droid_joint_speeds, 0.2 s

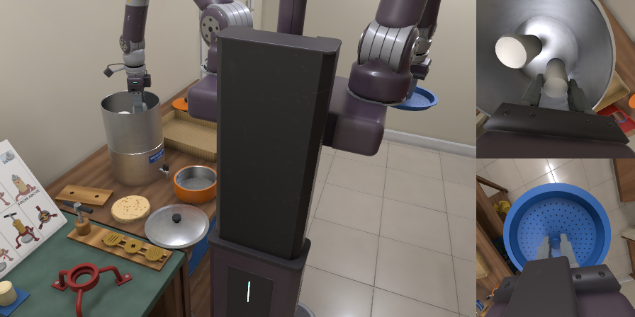R joints 13 20 37 97 1 12 -1, 462 -280 1122, 24 -5 -97, -22 -98 0, 21. L joints 72 43 35 81 0 21 -134, 188 569 1012, 0 0 -100, 89 46 0, 49. Torso joints 938. Base. Camera -798 -176 1579, 79 29 -54, 37 -93 3

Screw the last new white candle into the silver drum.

[0.00, 0.00, 0.00, 0.00, -0.01, 0.00, 0.01, 0.83, 0.01, 0.03, -0.02, -0.03, 0.07, 0.03, -1.49, 0.57, 0.000, 0.000, 0.000, 0.00]
